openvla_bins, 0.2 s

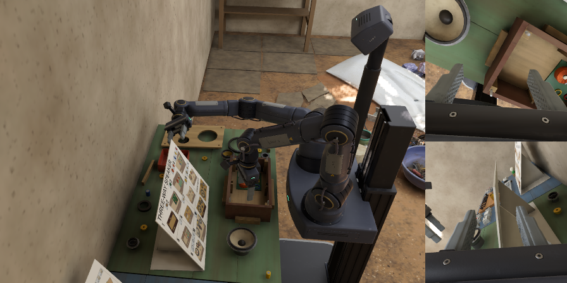R -150 -11 1590, -3 61 -79, -87 38 33, 50. L 120 174 1423, -1 78 62, -29 -60 75, 82. Base. Camera 1209, 1 -79 -61

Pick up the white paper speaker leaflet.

131 136 118 128 128 128 117 128 128 128 128 128 128 190 128 128 128
